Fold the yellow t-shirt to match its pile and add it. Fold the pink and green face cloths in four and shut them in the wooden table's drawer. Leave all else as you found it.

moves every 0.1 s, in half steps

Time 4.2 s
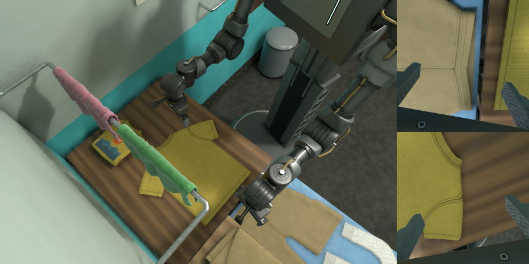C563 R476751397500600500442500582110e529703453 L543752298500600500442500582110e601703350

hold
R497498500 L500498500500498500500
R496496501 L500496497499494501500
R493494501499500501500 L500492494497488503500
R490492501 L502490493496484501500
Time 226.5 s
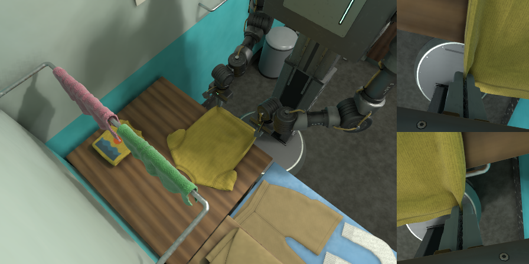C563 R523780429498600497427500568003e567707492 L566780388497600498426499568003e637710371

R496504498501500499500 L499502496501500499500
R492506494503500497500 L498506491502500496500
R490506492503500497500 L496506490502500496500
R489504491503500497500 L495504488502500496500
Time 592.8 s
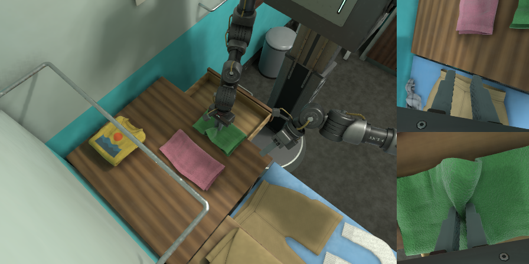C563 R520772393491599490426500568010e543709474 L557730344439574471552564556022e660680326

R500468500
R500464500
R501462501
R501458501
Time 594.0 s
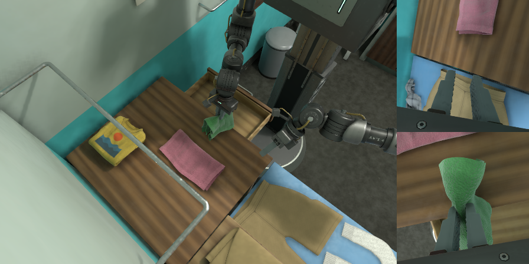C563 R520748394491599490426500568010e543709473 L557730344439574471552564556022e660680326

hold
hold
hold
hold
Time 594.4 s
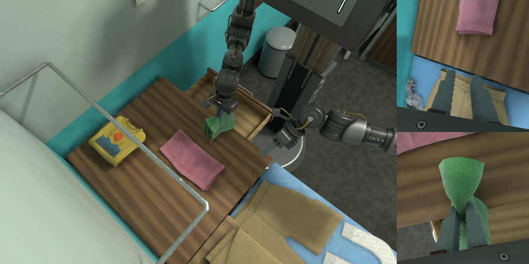C563 R520748394491599490426500568010e542709473 L557730344439574471552564556022e660680326

R500500497
hold
hold
hold
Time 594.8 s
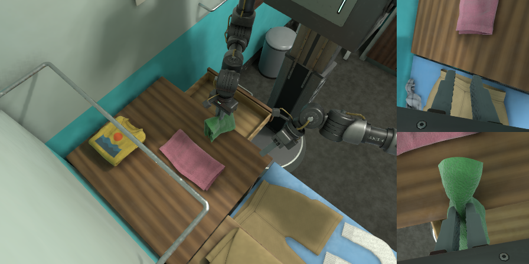C563 R520748393491599490426500568010e542708473 L557730344439574471552564556022e660680326

hold
hold
hold
hold
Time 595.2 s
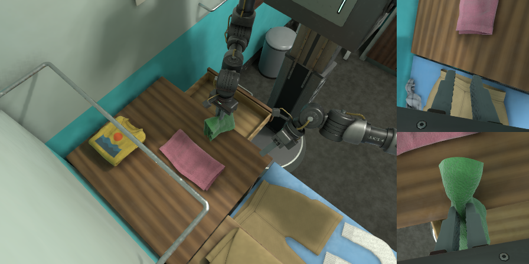C563 R520748393491599490426500568010e542708473 L557730344439574471552564556022e660680326

hold
hold
hold
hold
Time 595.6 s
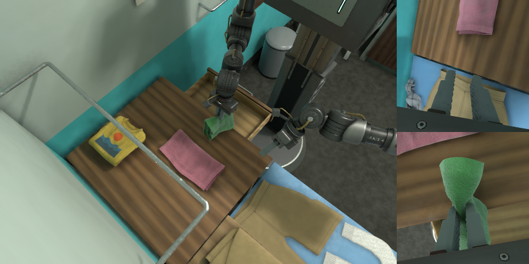C563 R520748393491599490426500568010e542708473 L557730344439574471552564556022e660680326

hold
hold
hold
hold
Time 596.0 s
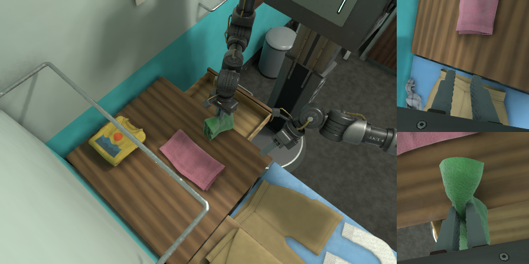C563 R520748393491599490426500568010e542708473 L557730344439574471552564556022e660680326

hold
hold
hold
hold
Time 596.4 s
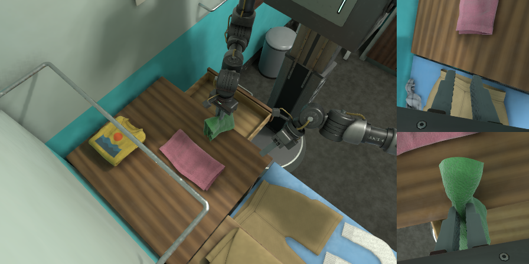C563 R520748393491599490426500568010e542708473 L557730344439574471552564556022e660680326

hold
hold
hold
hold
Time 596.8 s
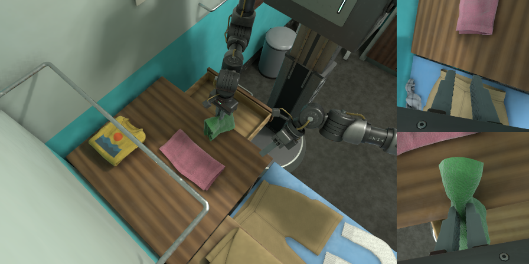C563 R520748393491599490426500568010e542708473 L557730344439574471552564556022e660680326

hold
Re510500499
hold
Re520502495
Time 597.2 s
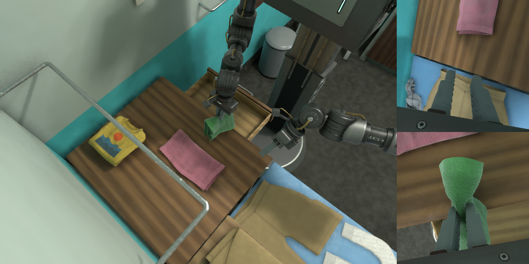C563 R520748393491599490426500568010e544708473 L557730344439574471552564556022e660680326

Re523502493
R511500512
R528500531
R539500543
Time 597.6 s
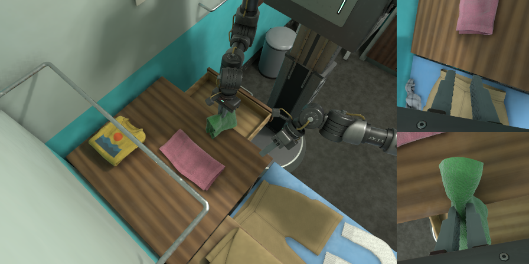C563 R524748397491599490426500568010e548709475 L557730344439574472552564556022e660680326

R541500546
R540500545e522502548
R539500540499500499500
R538500536
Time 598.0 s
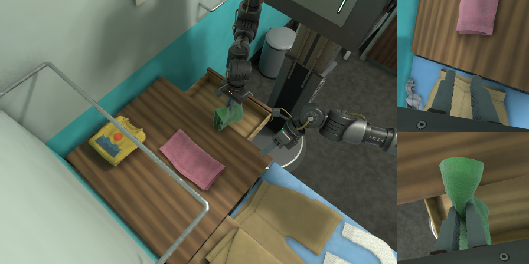C563 R533748406491599490426500568010e552710485 L557730344439574471552564556022e660680326

R536502534
R535502533
R531500531500500500500
R530500530
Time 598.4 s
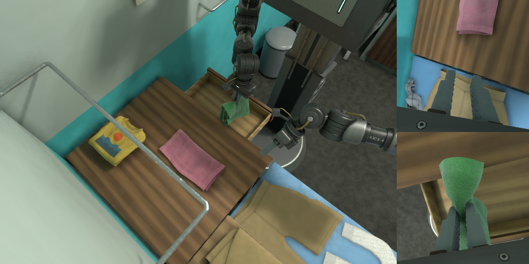C563 R540748413491599489426500568010e552709493 L557730344439574471552564556022e660680326

R528500526
R527504521499500499500
R527510521496500496500
R529518520493500493500
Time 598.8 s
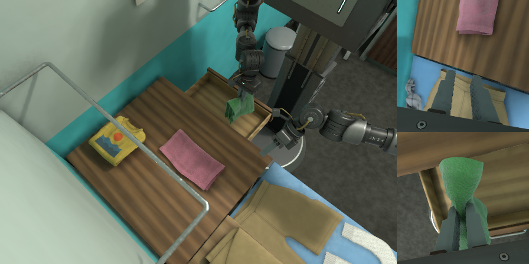C563 R546750418493599488427503568010e552708500 L557730344439574472552564556022e660680326

R529528517493500493500
R523534514493500493500
R516534509493500493500
R513534502492500491500
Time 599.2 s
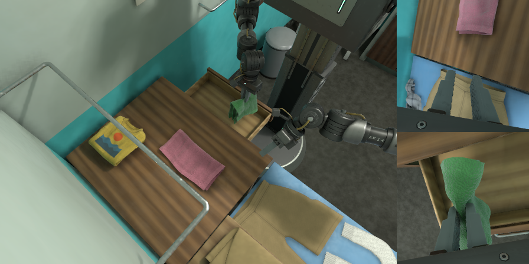C563 R550756420498599483427510568010e553707506 L557730344439574471552564556022e660680326

R507534499489498488500
R506532497488500487500
R504530496488500487500
R502532496486500488500
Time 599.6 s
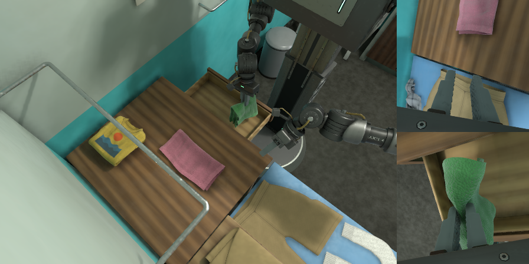C563 R551764419508596475428523566010e571705506 L557730344439574471552564556022e660680326

R501536499485500486500e583486463
R499538501488500487500
R500538500487500485500e532498461
R503528500489500488500e508502476
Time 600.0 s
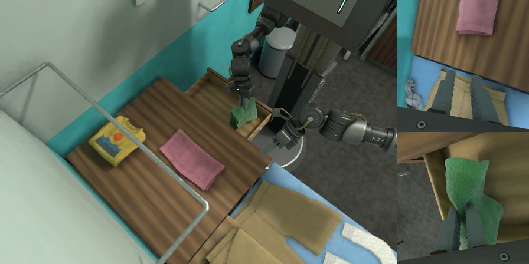C563 R551772419517592465431536563010e583703498 L557730344439574472552564556022e660680326

hold
R500502500
hold
hold
